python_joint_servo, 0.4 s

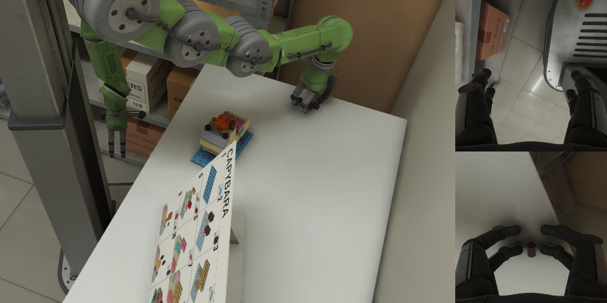R joints -31 45 -4 38 154 95 145, 543 100 802, -3 4 -100, 79 61 0, 28, tips 18 -22 131, 18 22 131, -18 22 131, -18 -22 131. L joints -20 -18 -9 34 154 17 -53, -25 262 485, -8 13 -99, 0 -99 -13, 126, tips 18 74 147, 18 -74 147, -18 -74 147, -18 74 147. Torso joints 781. Base. Camera 172 -843 1815, 10 61 -79, 99 -8 6
right.servo_j([-0.548, 0.793, -0.072, 0.662, 2.690, 1.662, 2.522])
right.gripper.move(0.028)
right.move_thumb(0.018, -0.022, 0.131)
right.move_index(0.018, 0.022, 0.131)
right.move_middle(-0.018, 0.022, 0.131)
right.move_ring(-0.018, -0.022, 0.131)
left.servo_j([-0.352, -0.308, -0.163, 0.597, 2.695, 0.299, -0.929])
left.gripper.move(0.126)
left.move_thumb(0.018, 0.074, 0.147)
left.move_index(0.018, -0.074, 0.147)
left.move_middle(-0.018, -0.074, 0.147)
left.move_ring(-0.018, 0.074, 0.147)
torso.move(0.781)
base.move(0.000, 0.000, 0.000)

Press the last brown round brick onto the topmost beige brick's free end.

right.gripper.move(0.017)
right.move_thumb(0.018, -0.016, 0.131)
right.move_index(0.018, 0.016, 0.131)
right.move_middle(-0.018, 0.015, 0.131)
right.move_ring(-0.018, -0.015, 0.131)
left.servo_j([-0.354, -0.308, -0.163, 0.596, 2.697, 0.299, -0.929])
